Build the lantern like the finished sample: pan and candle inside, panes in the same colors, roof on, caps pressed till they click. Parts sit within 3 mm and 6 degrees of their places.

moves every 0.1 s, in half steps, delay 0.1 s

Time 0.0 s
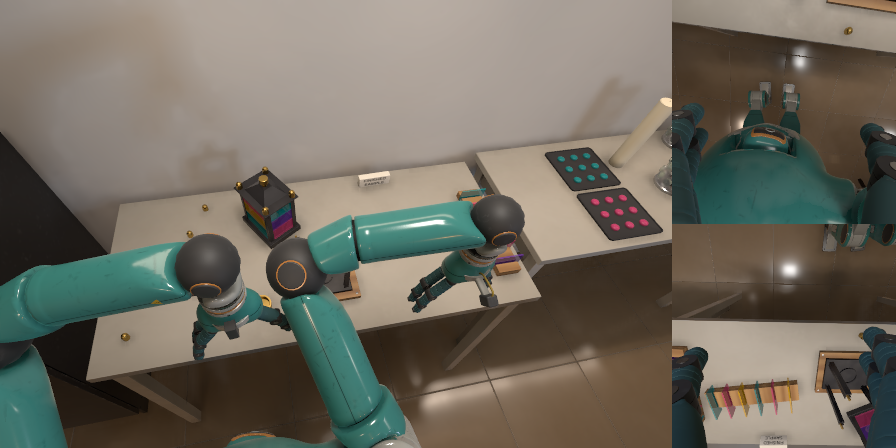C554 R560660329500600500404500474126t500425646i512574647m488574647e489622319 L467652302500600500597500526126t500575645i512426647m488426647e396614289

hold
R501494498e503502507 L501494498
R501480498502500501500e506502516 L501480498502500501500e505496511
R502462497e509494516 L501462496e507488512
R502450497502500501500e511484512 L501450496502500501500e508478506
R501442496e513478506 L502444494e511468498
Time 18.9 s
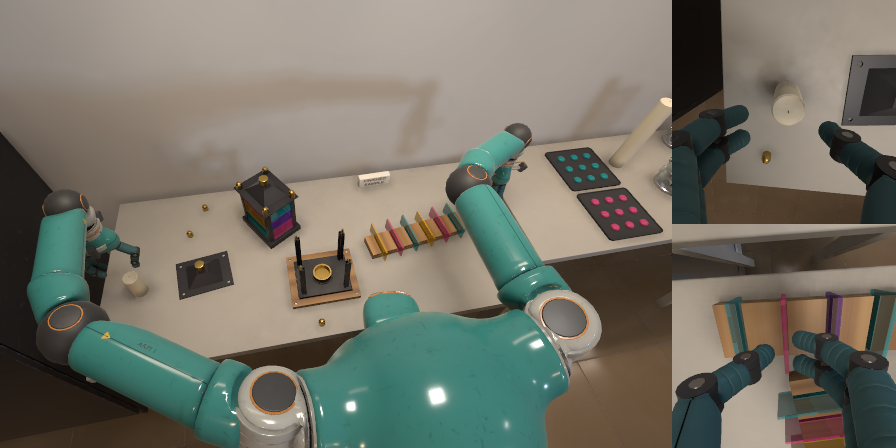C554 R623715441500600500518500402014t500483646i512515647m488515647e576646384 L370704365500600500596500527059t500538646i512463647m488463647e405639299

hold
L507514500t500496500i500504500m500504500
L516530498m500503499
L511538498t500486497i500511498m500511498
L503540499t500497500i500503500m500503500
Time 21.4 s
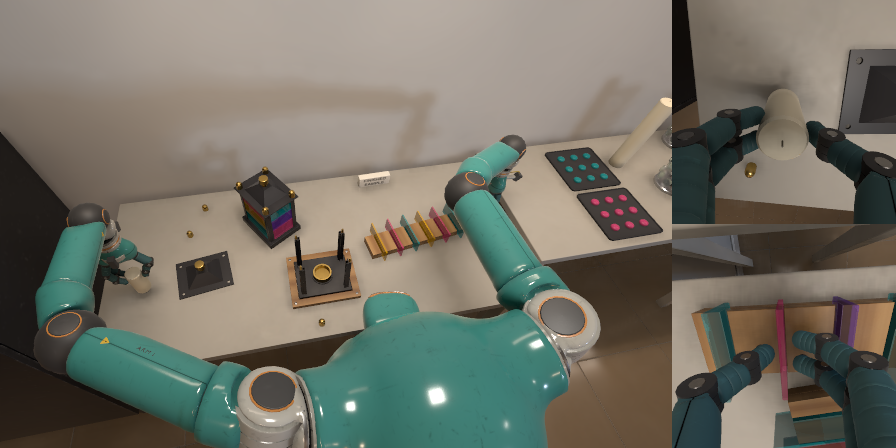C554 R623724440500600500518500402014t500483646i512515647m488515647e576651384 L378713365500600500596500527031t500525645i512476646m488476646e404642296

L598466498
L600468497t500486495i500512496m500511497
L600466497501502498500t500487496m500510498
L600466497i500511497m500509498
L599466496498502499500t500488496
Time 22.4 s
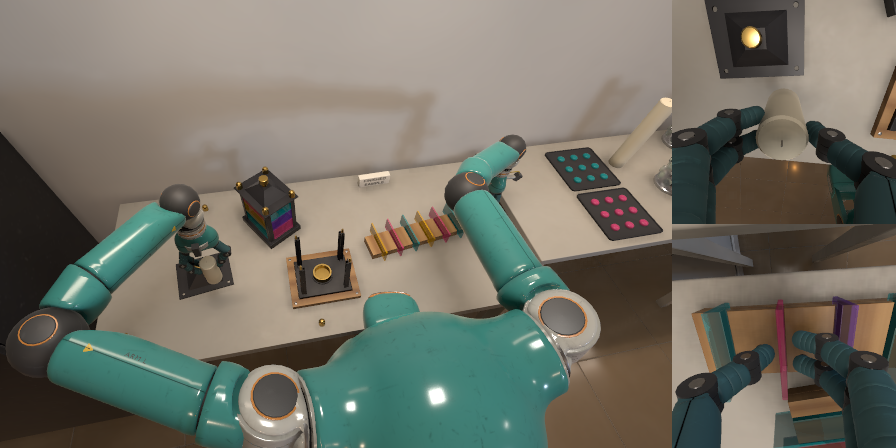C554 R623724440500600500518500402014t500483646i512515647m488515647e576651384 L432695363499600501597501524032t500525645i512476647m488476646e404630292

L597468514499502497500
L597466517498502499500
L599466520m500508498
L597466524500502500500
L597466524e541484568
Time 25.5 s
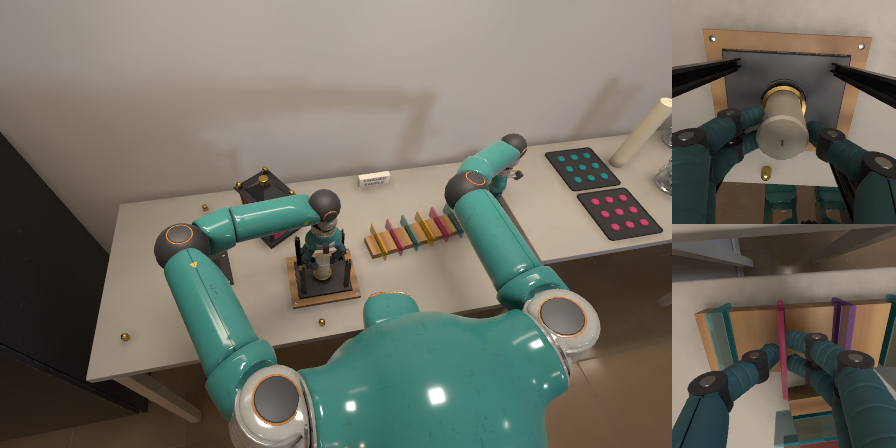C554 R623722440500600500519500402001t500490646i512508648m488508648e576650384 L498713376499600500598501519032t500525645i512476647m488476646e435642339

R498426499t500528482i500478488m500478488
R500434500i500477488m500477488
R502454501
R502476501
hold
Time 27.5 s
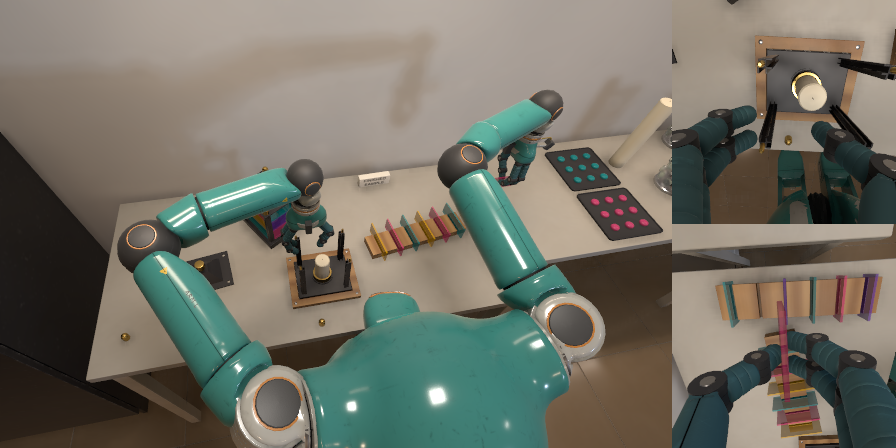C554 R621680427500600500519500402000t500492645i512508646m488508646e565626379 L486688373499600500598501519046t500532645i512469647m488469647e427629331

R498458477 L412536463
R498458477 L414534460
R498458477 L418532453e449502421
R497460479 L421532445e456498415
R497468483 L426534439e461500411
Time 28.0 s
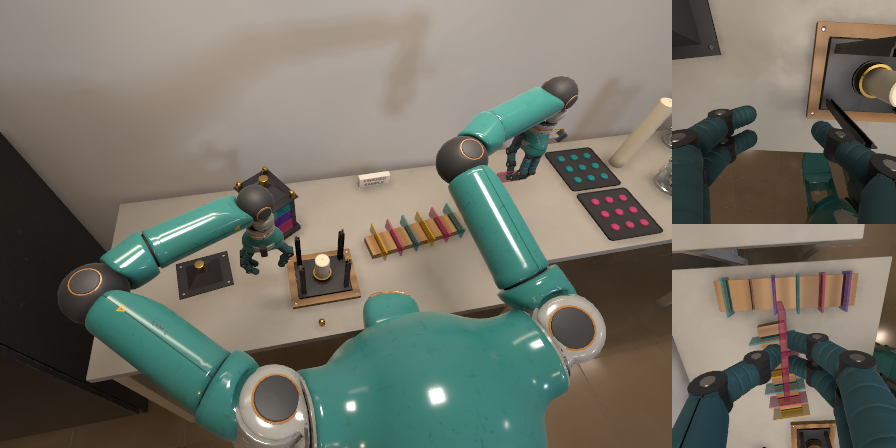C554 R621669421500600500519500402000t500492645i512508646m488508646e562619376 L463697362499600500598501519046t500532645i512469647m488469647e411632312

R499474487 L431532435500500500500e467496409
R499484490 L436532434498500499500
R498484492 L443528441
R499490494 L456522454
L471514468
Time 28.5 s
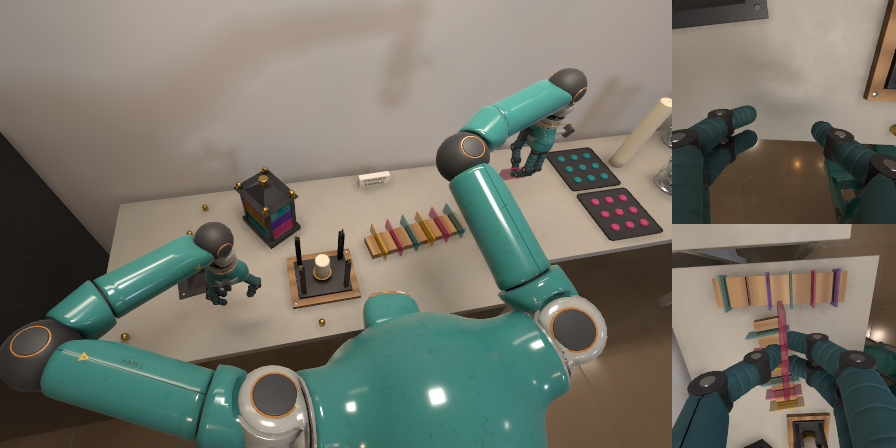C554 R620663418500600500519500402000t500492645i512508646m488508646e561615374 L445705346500600500598500519046t500532645i512469647m488469647e403631288

L485506483
hold
hold
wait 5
R502500501
R508502498499500494500
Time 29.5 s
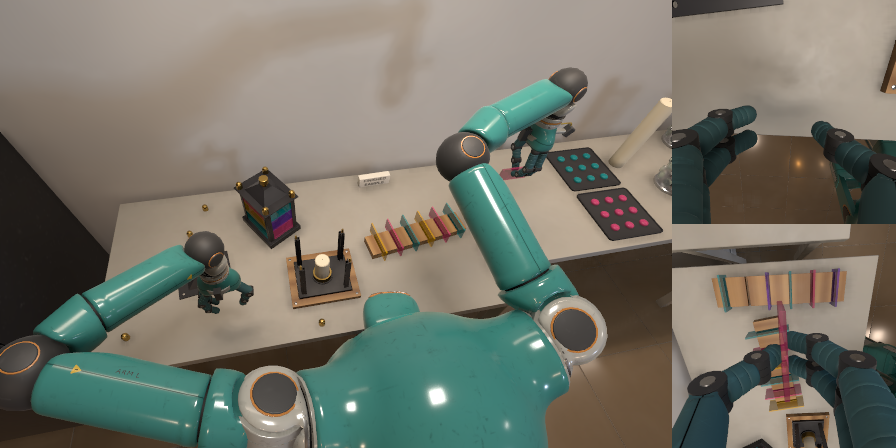C554 R620663418500600499519499402000t500492645i512508646m488508646e561615374 L442707343499600500598501519046t500532645i512469647m488469647e402630282

R521502494493500486500e496506502
R533500491488500475500e494506501
R544496491484500463500e491508499
R551484496481496453500e489512498
R552476501476494443500e487522498
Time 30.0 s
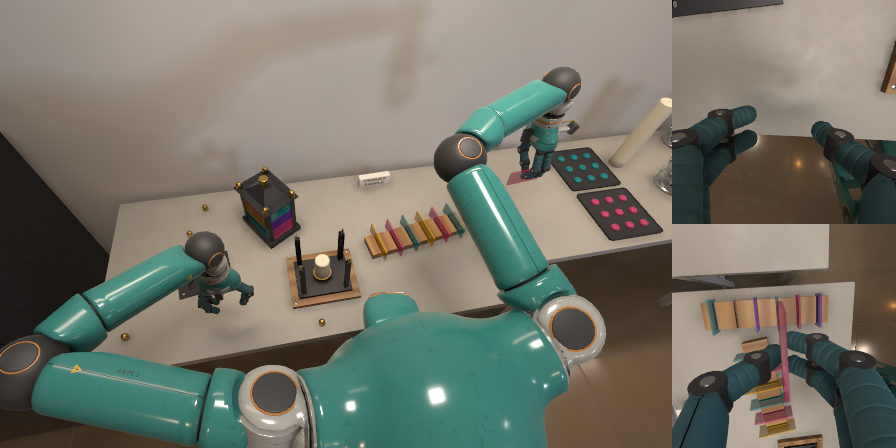C554 R628663416518598492518488402000t500492645i512508646m488508646e560616374 L442706343499600500598501519046t500532645i512469647m488469647e402630282

R550464512474490435500t500526484i500477487m500477487e483530501
R542452523474486430500e480536501
R536444533476480428500e478542500
R523434544480476429500e478542497
R512430554485474432500e479538496
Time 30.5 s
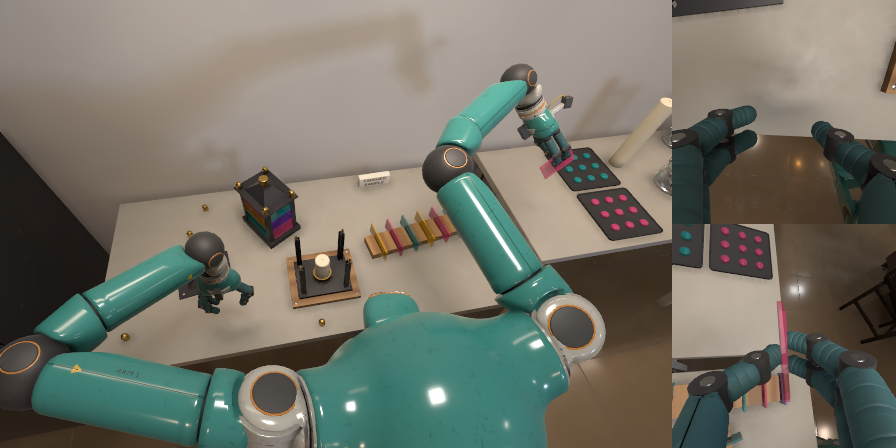C554 R641651420570567477511457410000t500492645i512507646m488507646e556624374 L442707343500600500598500519046t500532645i512469647m488469647e402630282

R498436561489472440500e480532494 L500502500
R486442560492472451500e483522493
R482452553496476463500e487514494
R485468538499482476500e491510496
R491484521501490488500
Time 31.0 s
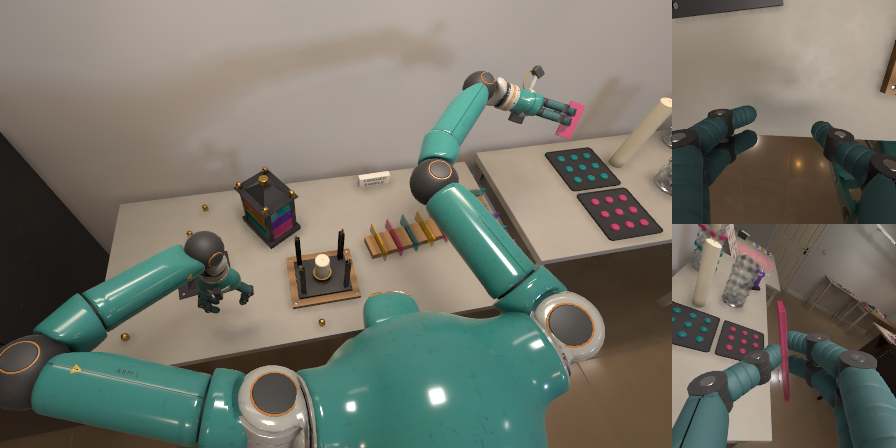C554 R641634435597523493507444417000t500492645i512507646m488507646e552631373 L442707343499600500598500519046t500532645i512469647m488469647e402630282

hold
R500500500
hold
hold
R502492497501496491500
R507484493501494484500
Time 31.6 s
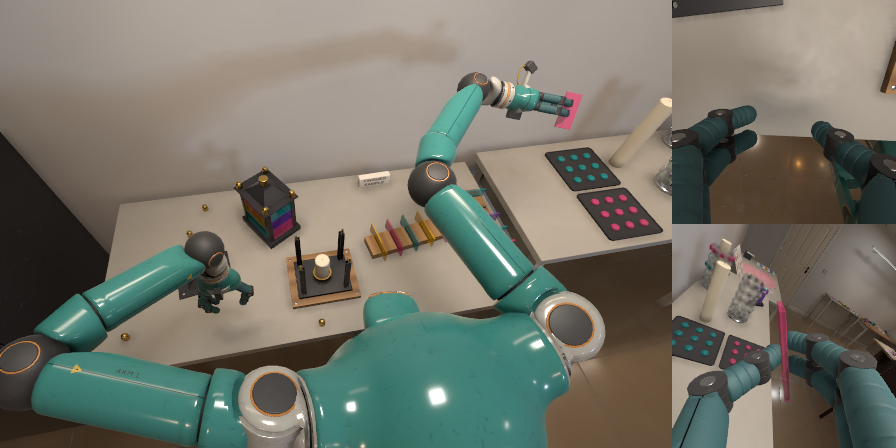C554 R640631438598517497508444418000t500492645i512507646m488507646e551632373 L442707343499600500598500519046t500532645i512469647m488469647e402630282

R511474491502490475500
R515466488504486469500
R514464486503484466500
R513464484503486466500
R508464484504488464500
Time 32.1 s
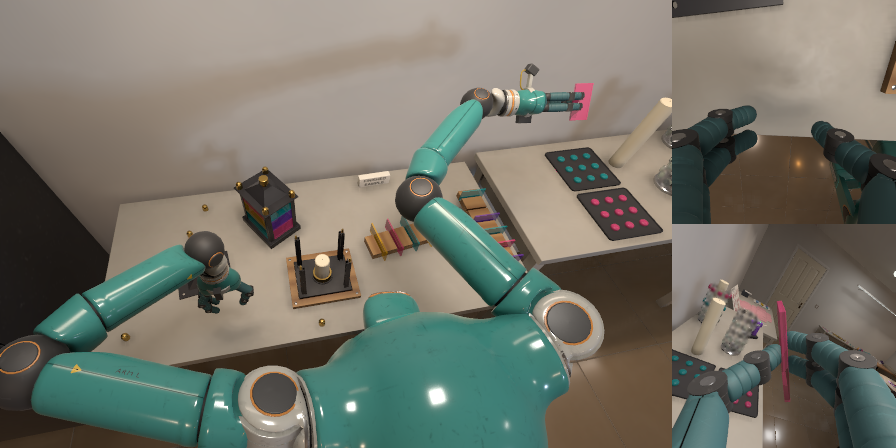C554 R643623435600494508503444417000t500492645i512507646m488507646e545641369 L442707343500600500598500519046t500532645i512469647m488469647e402630282

R506464484506488463500
R501466484504490462500
R495466482504494462500
R487468479506496463500
R480468479506498463500
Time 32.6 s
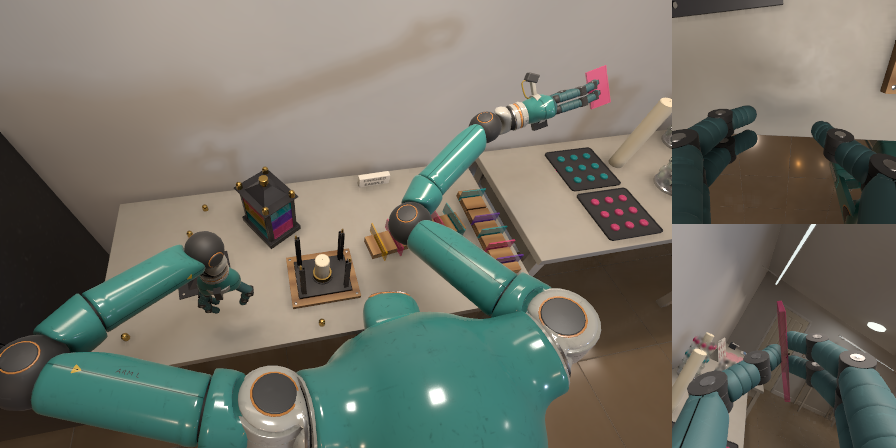C554 R644613431591461516493448415000t500492645i512507646m488507646e545659367 L442707343500600500598500519046t500532645i512469647m488469647e402630282

R474470481506500463500
R470472480507502461500
R466474480507504461500
R462474477507506461500
R459472478507506461500
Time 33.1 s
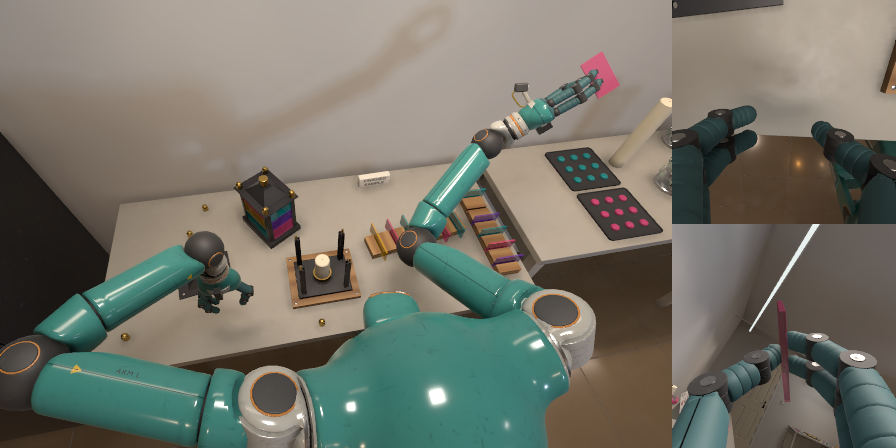C554 R636605426572432513476457413000t500492645i512507646m488507646e553679365 L442707343500600500598500519046t500532645i512469647m488469647e402630282

R459474478508506462500
R461474479507506464500e543540500
R461472479507506464500
R459472478508506462500
R459472478507506461500
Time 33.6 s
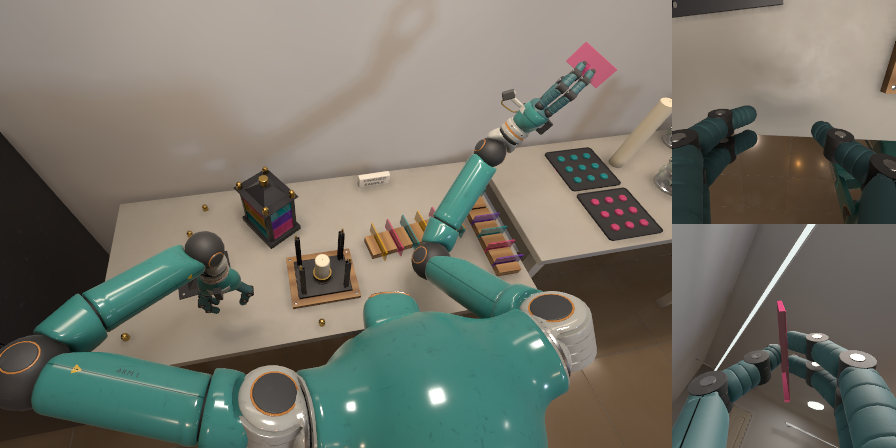C554 R624597420546411505460474412000t500492645i512507646m488507646e565692364 L442707343500600500598500519046t500532645i512469647m488469647e402630282

R461474479507506461500
R461472479508506462500
R459472478507506464500
R459472478507506464500
R461472479507506461500
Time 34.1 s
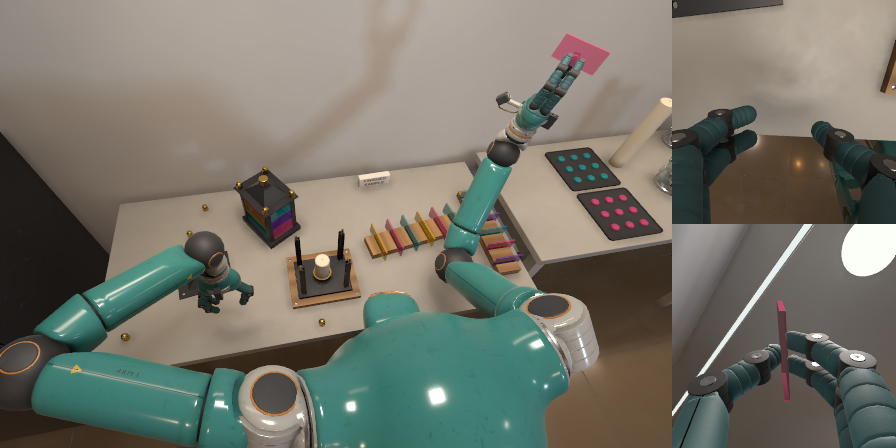C554 R612589414513401497449496414000t500492645i512507646m488507646e581698365 L442707343500600500598500519046t500532645i512469647m488469647e402630282

R461472479508506462500
R459478478508506462500
R457484478510506463500
R455492477510506463500
R455498477510506463500
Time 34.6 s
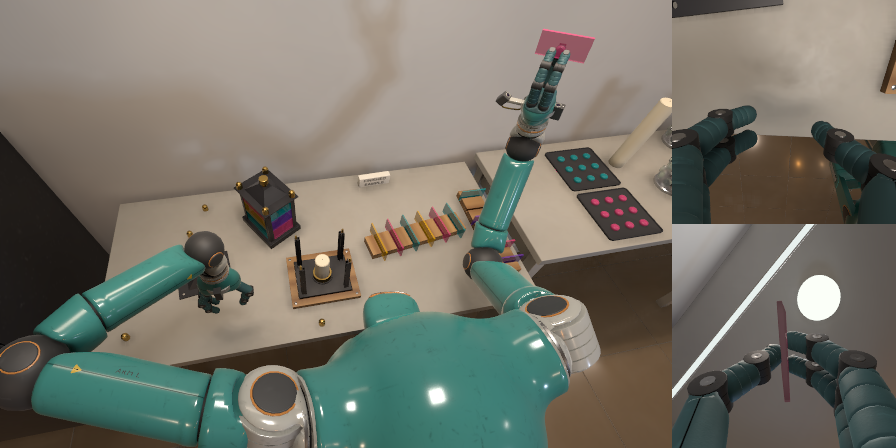C554 R600583408478403490447520418000t500492645i512507646m488507646e600698367 L442707343500600500598500519046t500532645i512469647m488469647e402630282

R455504477512506464500
R452510478513504466500
R449518478514504464500e535486502
R449524478516504465500e532486502
R448530477516504465500
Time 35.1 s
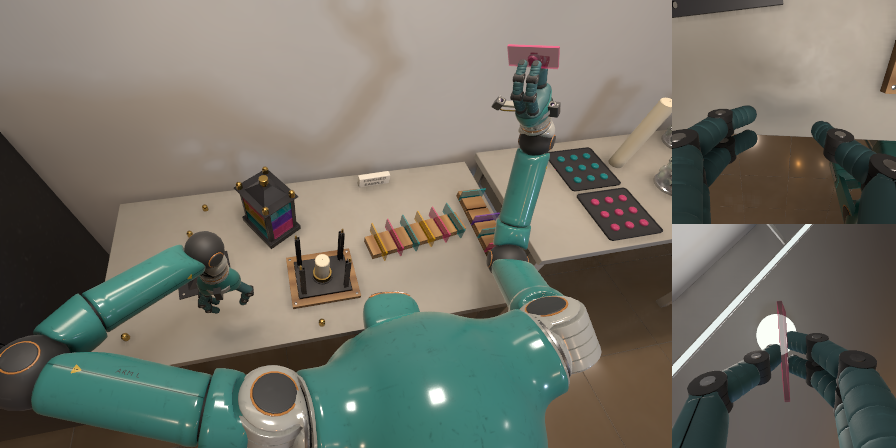C554 R586586402447417482454546424000t500492645i512507646m488507646e613695368 L442707343500600500598500519046t500532645i512469647m488469647e402630282

R447534479516504465500
R447536479518504466500
R447538479518502466500
R447538479518502466500
R446536476518504466500
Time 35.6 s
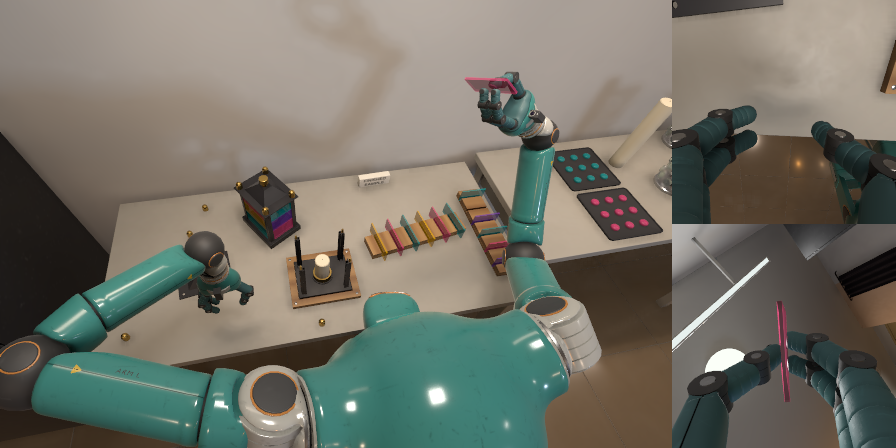C554 R571596396423441474470569434000t500492645i512507646m488507646e622691368 L442707343499600500598500519046t500532645i512469647m488469647e402630282

R446536476516504465500
R445536478516504465500
R445536478518502466500
R443536477518502466500
R445536478516504465500
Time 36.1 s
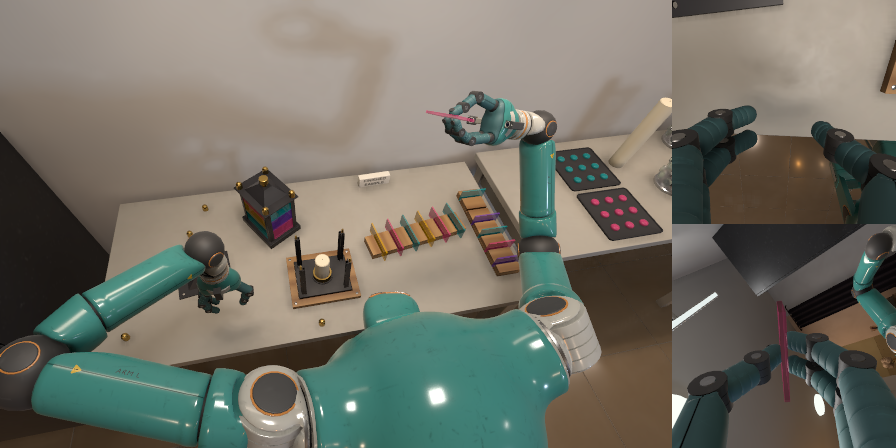C554 R556606390409473469493584447000t500492645i512507646m488507646e628684369 L442707343499600500598501519046t500532645i512469647m488469647e402630282

R445538478516504465500e508464513
R445538478518502466500
R444540480518502466500
R446540481518502466500
R447542479518500466500
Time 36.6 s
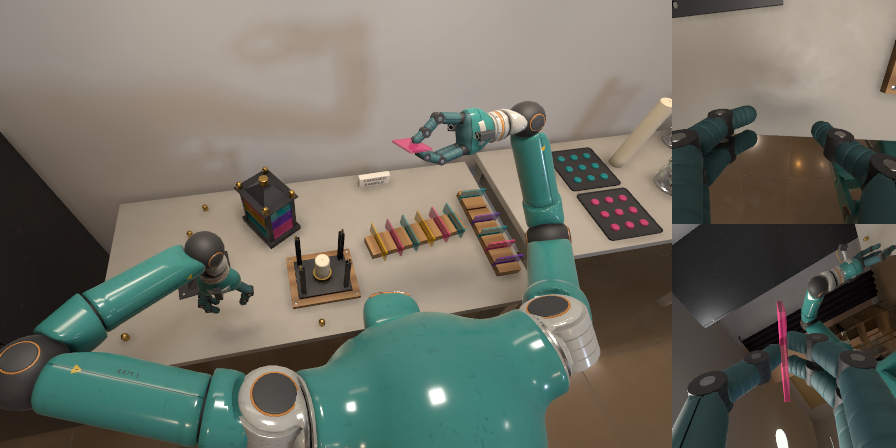C554 R541618384405508470520590460000t500492645i512507646m488507646e630674373 L442707343499600500598501519046t500532645i512469647m488469647e402630282

R447542482518500466500
R446544483516500465500
R446546483516498465500t500525485i500476487m500476487
R446546483518498466500
R447548486518498466500
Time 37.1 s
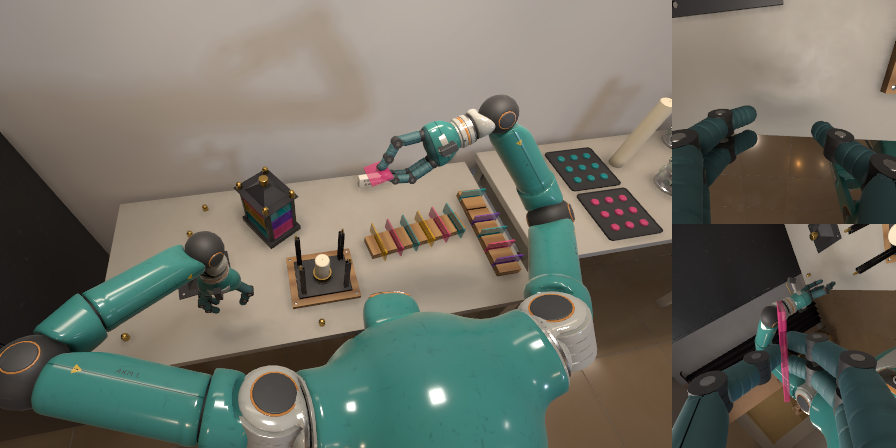C554 R527630380413542473548584474000t500492645i512507646m488507646e626661379 L442707343499600500598501519046t500532645i512469647m488469647e402630282

R448548487518496466500
R450548488517496468500
R450550488517496468500
R452552490518496466500
R452550490519494467500
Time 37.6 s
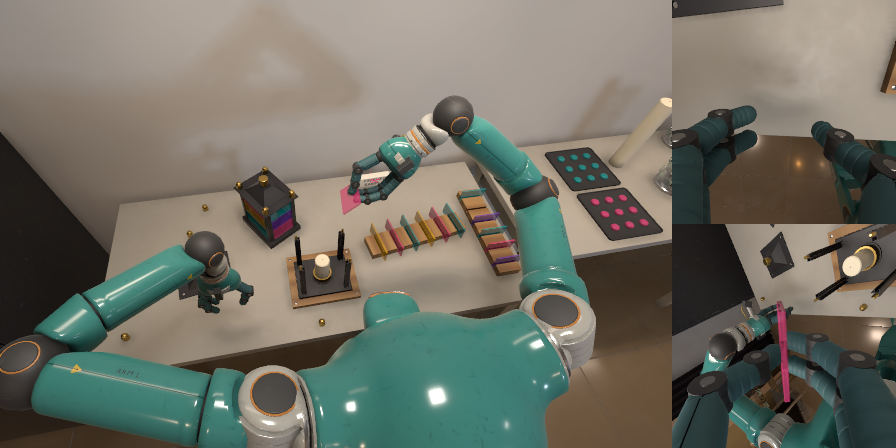C554 R513644377431570480573568488000t500492645i512507646m488507646e612650385 L442707343499600500598501519046t500532645i512469647m488469647e402630282

R453550491519494467500
R454552493518494466500
R454552493517492468500
R454552493517492468500
R454554493517492468500
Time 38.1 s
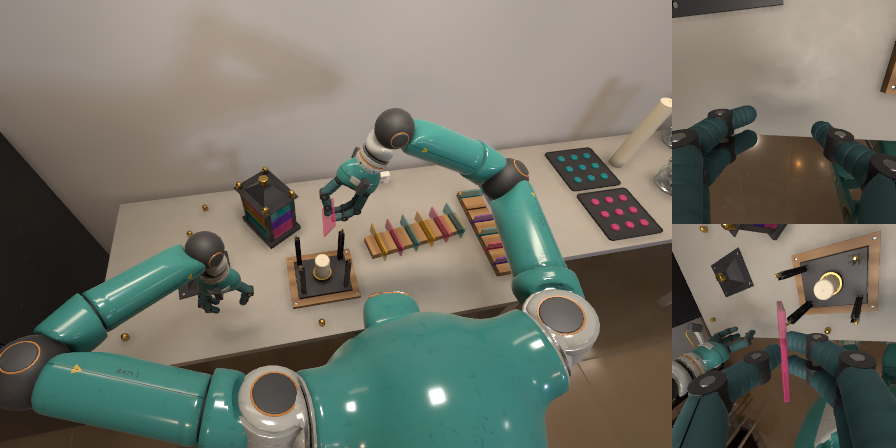C554 R501659375458590489590543503000t500492645i512507646m488507646e592641387 L442707343499600500598501519046t500532645i512469647m488469647e402630282

R454554493518492469500
R455554492519494467500
R457552493519494467500
R457552493517492468500
R458550494514492471500e419478463
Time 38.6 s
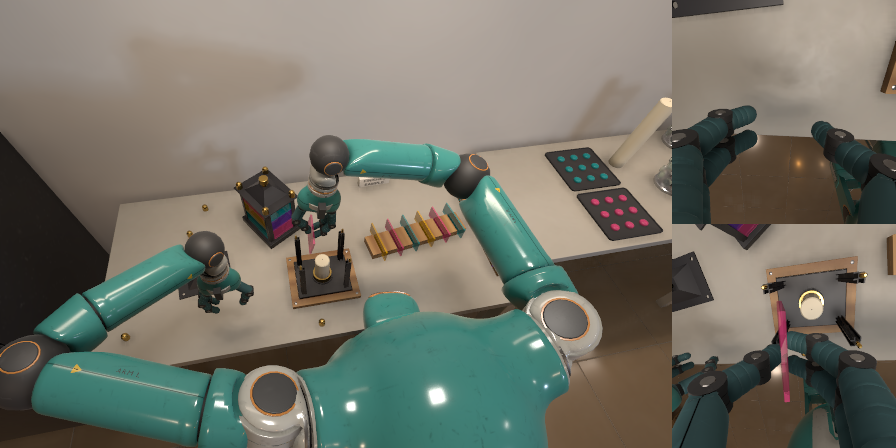C554 R490674374488599503598512514000t500492645i512507646m488507646e569635382 L442707343499600500598501519046t500532645i512469647m488469647e402630282

R467538495513494477500e436480467
R478526497510496485500e454490475
R488514499
hold
hold
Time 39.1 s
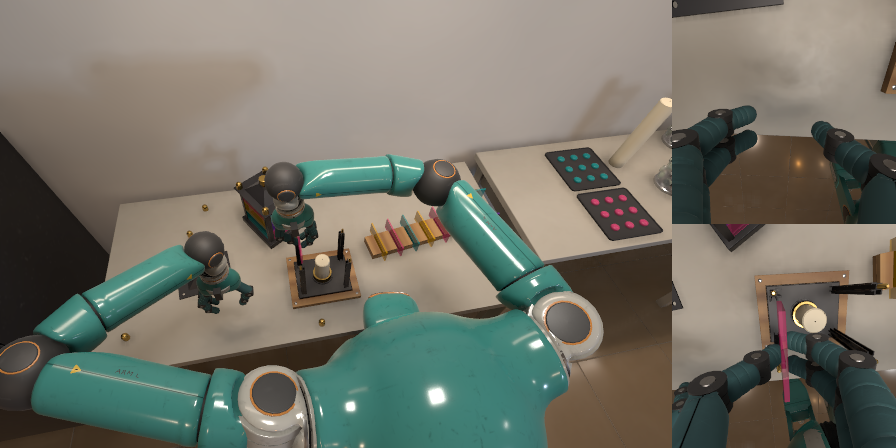C554 R483683373506599513598491518000t500492645i512507646m488507646e553632375 L442707343499600500598500519046t500532645i512469647m488469647e402630282

R501500498
hold
R494504501
R492510502502502501500
R494520501
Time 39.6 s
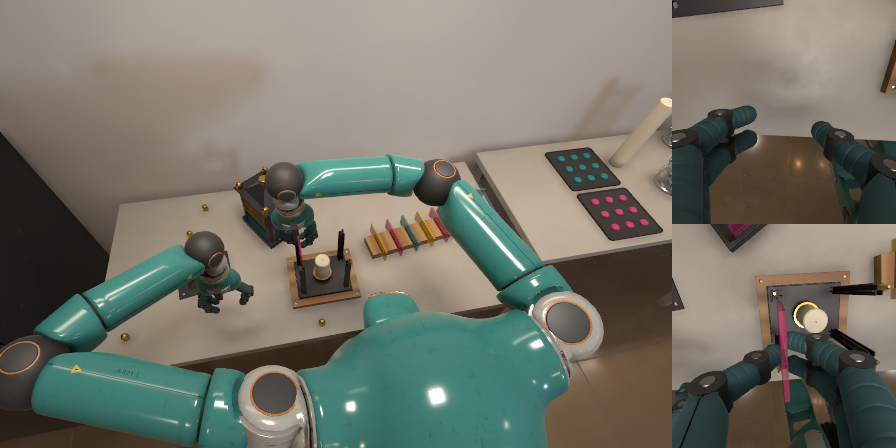C554 R483683373506599513598492518000t500492645i512507646m488507646e553633375 L442707343499600500598500519046t500532645i512469647m488469647e402630282

R499524502
R500522500
R500516500
R501510498
R501506498
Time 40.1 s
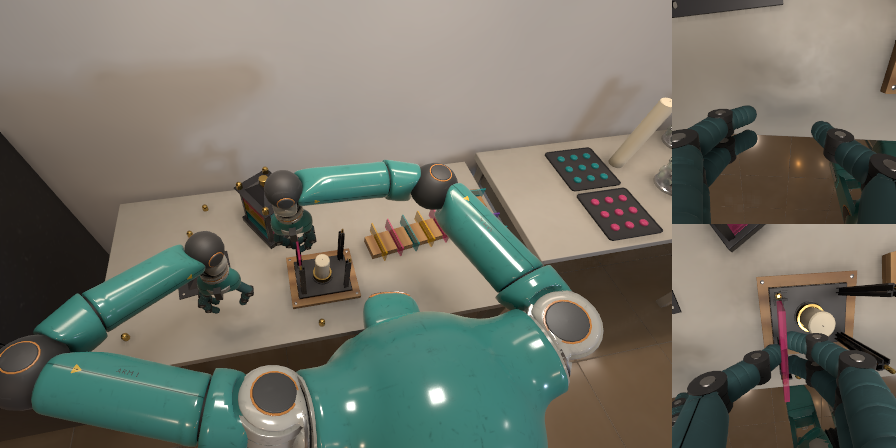C554 R482688373505599513598492518000t500492645i512507646m488507646e553635375 L442707343499600500598500519046t500532645i512469647m488469647e402630282

R500506500496500499500
R500508500491500499500
R499506502489500498500
R499506502489500498500
R499510504491500499500
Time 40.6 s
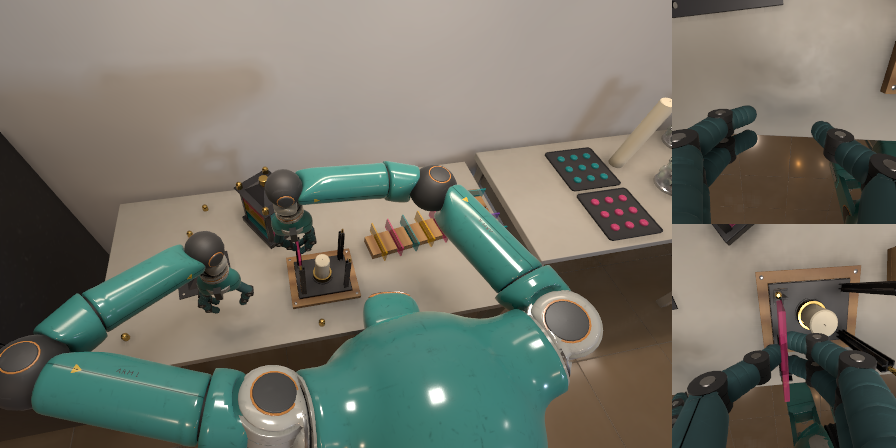C554 R482690373506599508598492518000t500492645i512507646m488507646e553637375 L442707343499600500598501519046t500532645i512469647m488469647e402630282

R499512504492500497500
hold
R499502502
hold
R500500500499500502500
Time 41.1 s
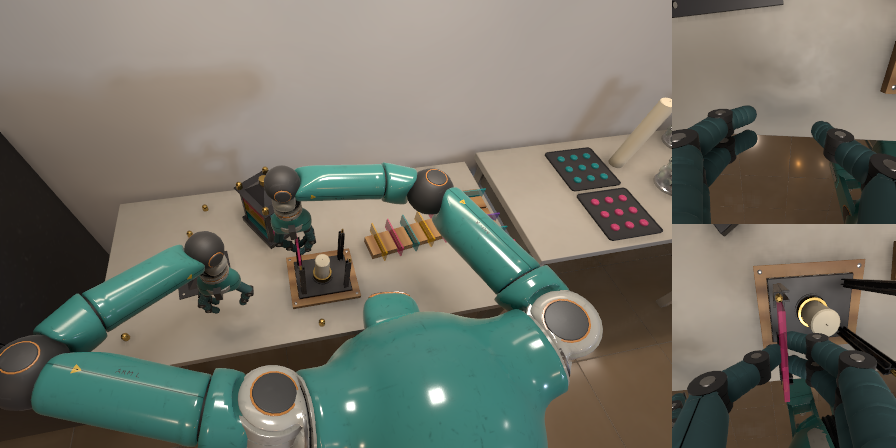C554 R482692374508600503598492518000t500492645i512507646m488507646e552639374 L442707343499600500598500519046t500532645i512469647m488469647e402630282

hold
R500504500500500500500
R500522500502500494500
R498542499502500489500
R497558501503500488500
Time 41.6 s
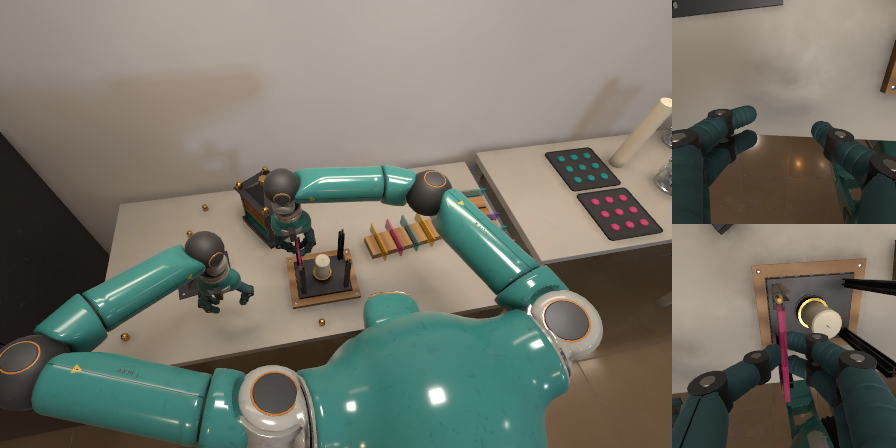C554 R482695374510599503598490518000t500492645i512507646m488507646e551640374 L443707343499600500598501519046t500532645i512469647m488469647e402630282

R497568501502500487500
R498572499503500485500
R498572499504500486500
R498570499504500491500
R498564499501500496500
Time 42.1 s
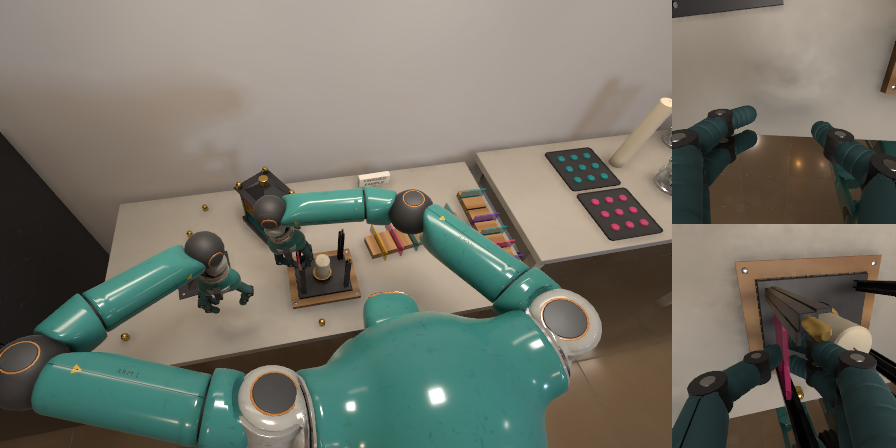C554 R481713374522597505596477518000t500492645i512507646m488508646e543648368 L442707343499600500598501519046t500532645i512469647m488469647e402630282

R500550500
R500532500
R500516500501500498500t500524486i500475485m500475485
hold
hold
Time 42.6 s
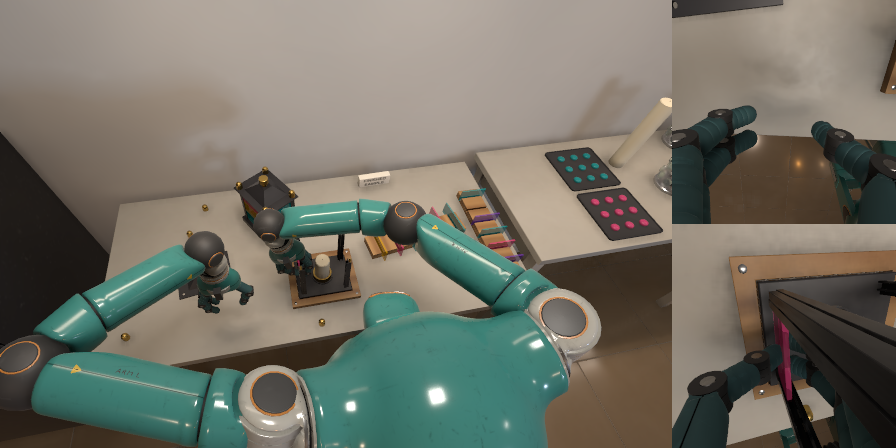C554 R481722374524597506595475518000t500492644i512508646m488508646e541654365 L442707343499600500598501519046t500532645i512469647m488469647e402630282

hold
Rt500513494i500487494m500487494
Rt500500501i500499500m500499500
Rt500498500i500501500m500501500
R500502500t500497500i500502500m500502500
Rt500496499i500503499m500503499
Ri500503500m500503500
Ri500503500m500503500
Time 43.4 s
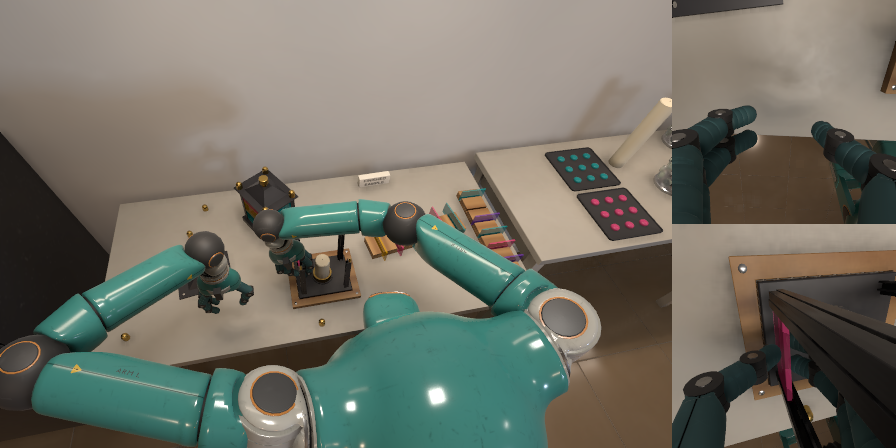C554 R481723374524597506595475518005t500489645i512510647m488511647e541654365 L442707343500600500598500519046t500532645i512469647m488469647e402630282

Rt500498501i500503500
Rm500502500
R498500499
R498488499t500499500
R497466501499500502500t500499500
R494440501499500504500
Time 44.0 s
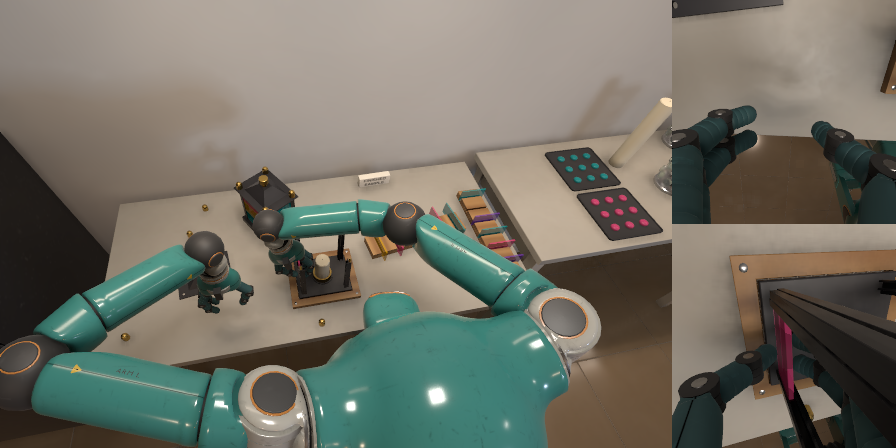C554 R481722374524597506595475518011t500485645i512514646m488514647e541654365 L442707343499600500598500519046t500532645i512469647m488469647e402630282

R488418497498500511500
R485402497499506512500
R491394499499516509500
R506396502499524504500
R523406506501528503500
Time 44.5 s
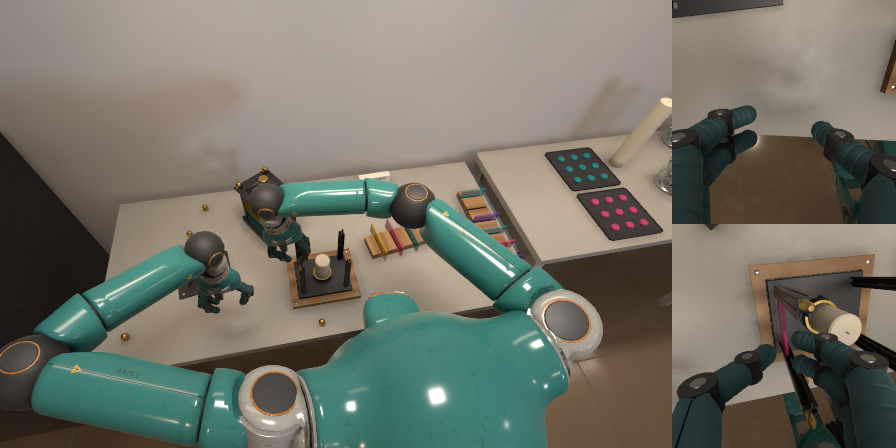C554 R478700373517599504598483513012t500485645i512514646m488514647e543641368 L442707343499600500598500519046t500532645i512469647m488469647e402630282

R549434509502532504500e553454533
R579472514501532503500e584474551
R599502520501530503500
R605520522499528502500
R604520521502528501500
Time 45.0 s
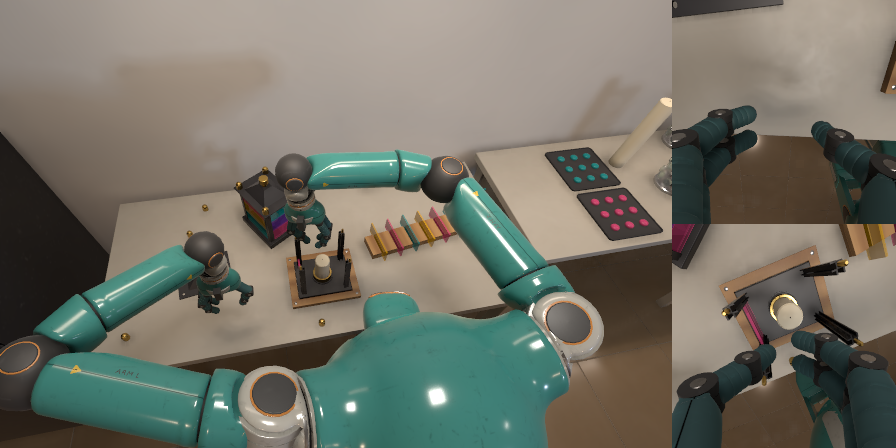C554 R494686376514599501598487485012t500485645i512514646m488514647e561633379 L442707343500600500598500519046t500532645i512469647m488469647e402630282

R603522518502528501500
R603524518502526501500
R604524521499526502500
R604522521499526502500
R604522521502528501500
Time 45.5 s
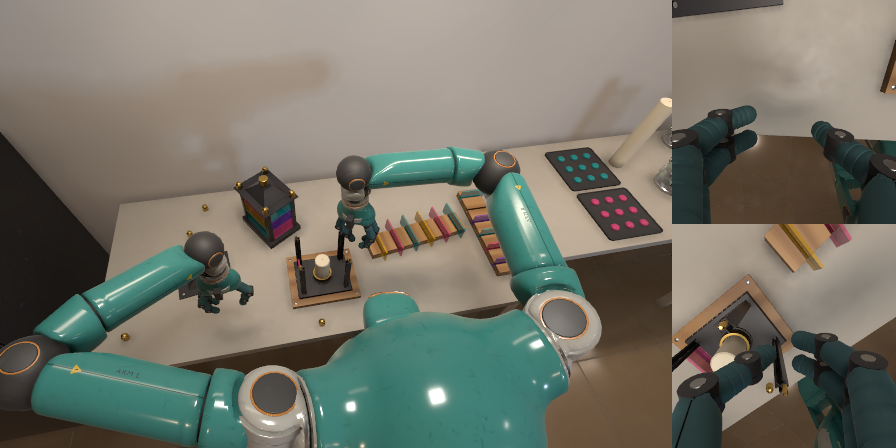C554 R522692381511599500591490461012t500485645i512514646m488514647e590636386 L442707343500600500598500519046t500532645i512469647m488469647e402630282

R602522520502528501500
R602522520501526503500
R602522520501526503500
R604522521502526501500
R604522521502526501500
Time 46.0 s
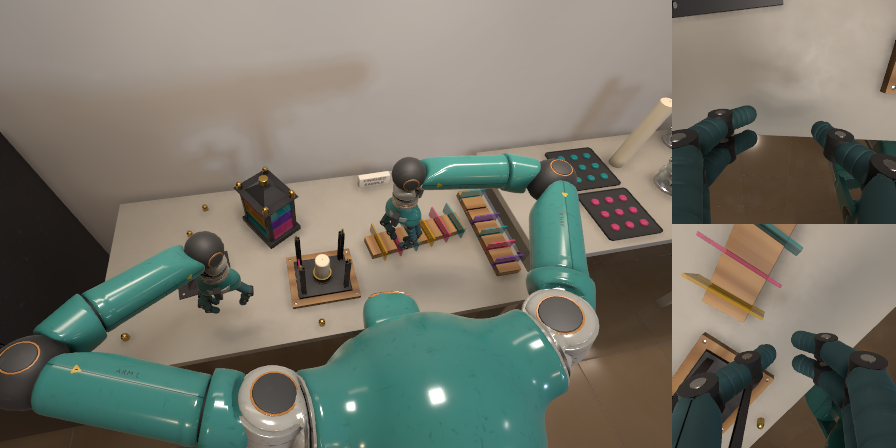C554 R550698387508600498579493439012t500485645i512514646m488514647e620638383 L442707343500600500598500519046t500532645i512469647m488469647e402630282

R602522520502526501500
R602522520502528501500
R605522519501528503500
R604522521502526504500
R602522520503526502500
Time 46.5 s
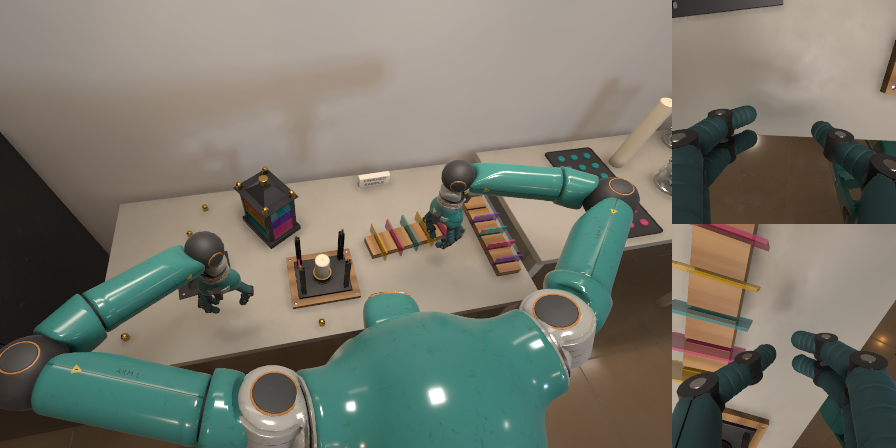C554 R578704392505600498561495421012t500485645i512514646m488514647e645638369 L442707343500600500598500519046t500532645i512469647m488469647e402630282

R602522520502526501500
R602520520502526501500
R604520521501528503500
R604522521502528504500
R602522520503526502500
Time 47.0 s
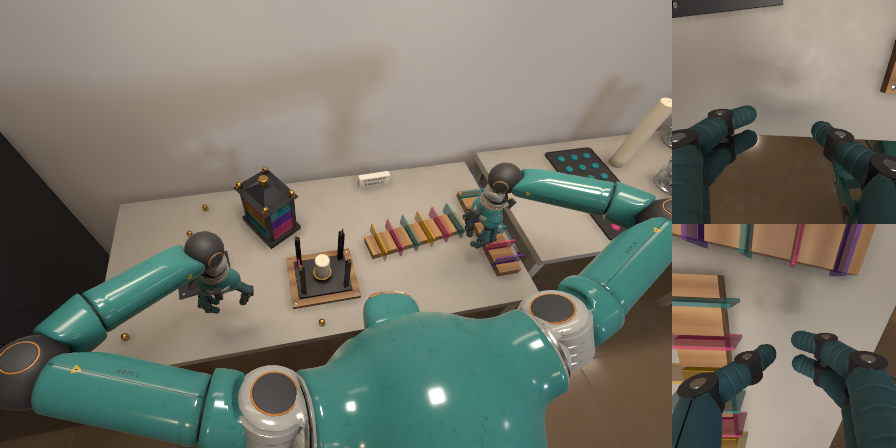C554 R606710397502600499540498408012t500485645i512514646m488514647e661633352 L442707343500600500598500519046t500532645i512469647m488469647e402630282

R599520518502524501500
R583518517502522501500
R562514512502516501500
R536508507502510501500
R517502504
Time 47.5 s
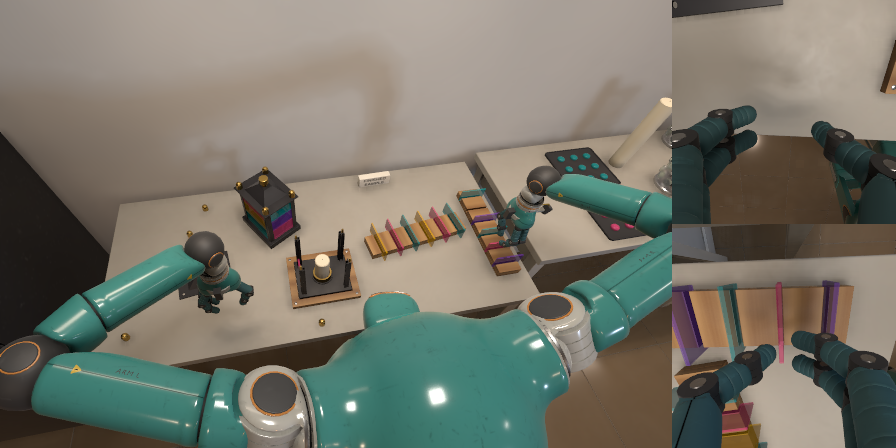C554 R629715401500600500520500402012t500485645i512514646m488514647e666629342 L442707343500600500598500519046t500532645i512469647m488469647e402630282

hold
hold
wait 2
R498500499
hold
R498500499
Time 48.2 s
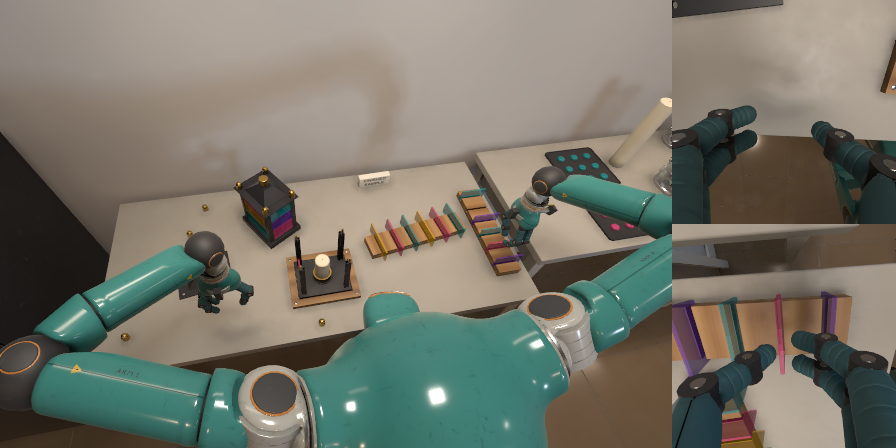C554 R631715401500600500518500402012t500485645i512514646m488514647e666629341 L442707343499600500598501519046t500532645i512469647m488469647e402630282

hold
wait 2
R502520504t500499500i500501500m500501500
R504538508498498499500
R504544505
R501536503
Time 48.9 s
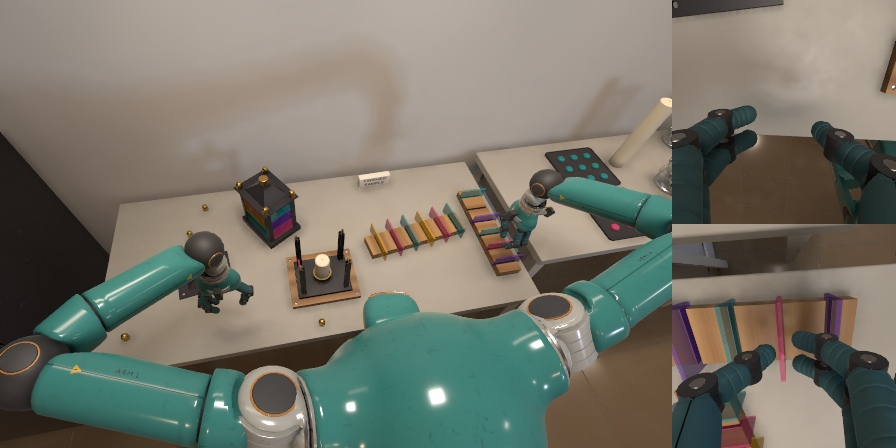C554 R631719402500600500519500402013t500484645i512515646m488515647e666631343 L442707343499600500598500519046t500532645i512469647m488469647e402630282

R500522500
hold
hold
hold
Rt500505500i500495500m500495500
R500500500
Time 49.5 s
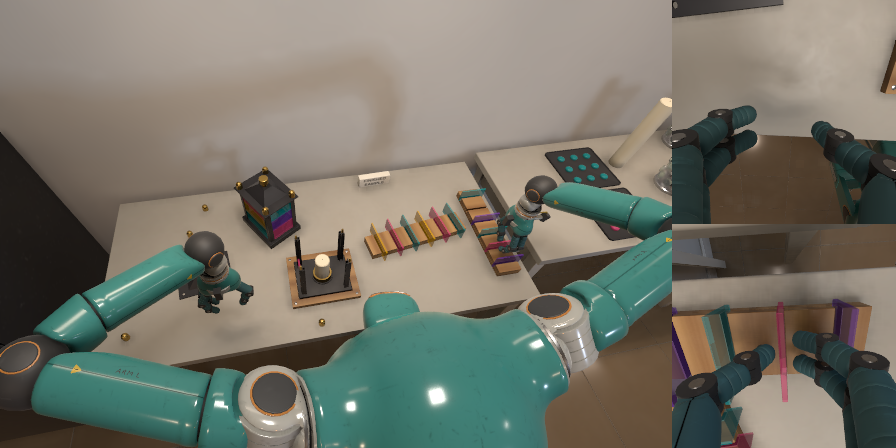C554 R631724402500600500519500402014t500484645i512515647m488515647e666633344 L442707343499600500598501519046t500532645i512469647m488469647e402630282

Ri500495500m500495500
R502500501t500505500i500495500m500495500
Rt500504500i500495500m500495500
R500496500t500502500i500495500m500494500
R496480499t500506498i500495498m500495498
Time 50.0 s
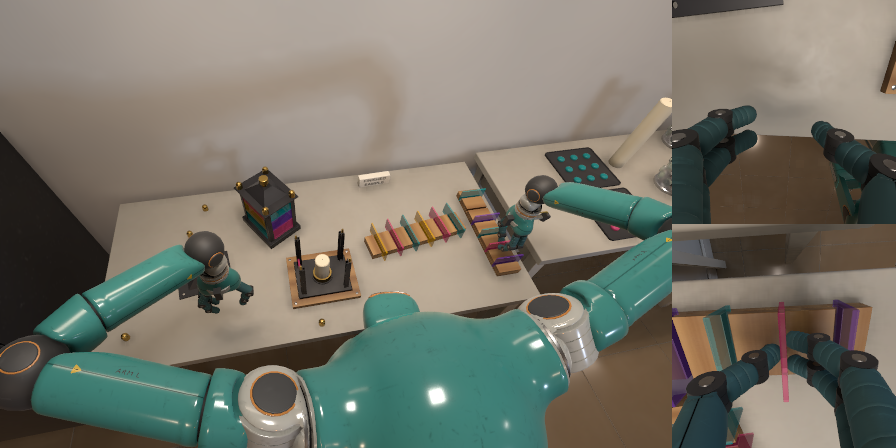C554 R632724402500600500519500402002t500490646i512509647m488509647e666633344 L442707343499600500598500519046t500532645i512469647m488469647e402630282

R487464498502496501500t500517491i500488493m500487493
R458460491503484499500t500527483i500480489m500480488
R427466483501472498500t500528481i500479488m500479487
R407470481501464498500t500528482i500478488m500478488
R404470482501462498500t500527483e480504534
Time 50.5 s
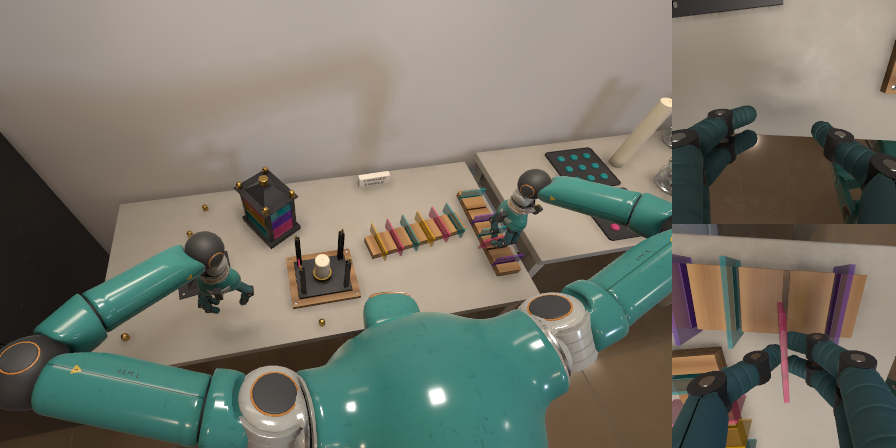C554 R621716400501600501533501406000t500492644i512508646m488507646e665631345 L442707343499600500598501519046t500532645i512469647m488469647e402630282

R402468481503464499500
R402468481503464499500
R403470479501462498500
R402470481501462498500
R402470481503464499500
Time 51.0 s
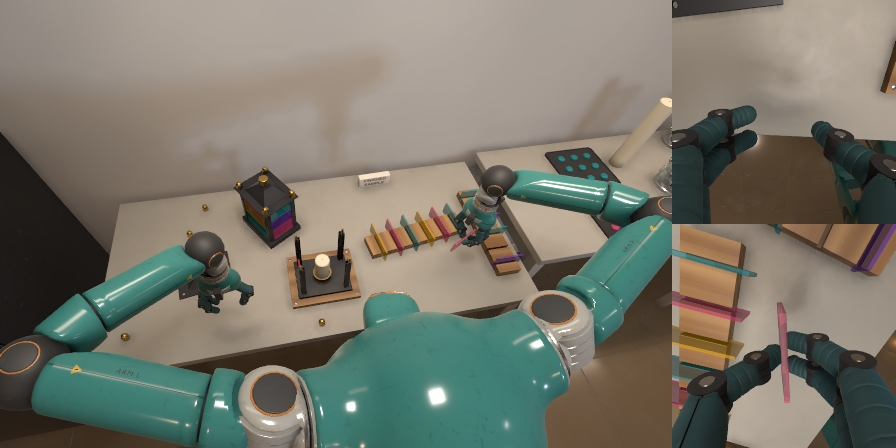C554 R594707395502600504563502423000t500492644i512508646m488507646e658634355 L442707343499600500598501519046t500532645i512469647m488469647e402630282

R402468481503464499500
R402468481501464498500e435506558
R402470481501462498500
R402470481503462499500
R403472479503464499500
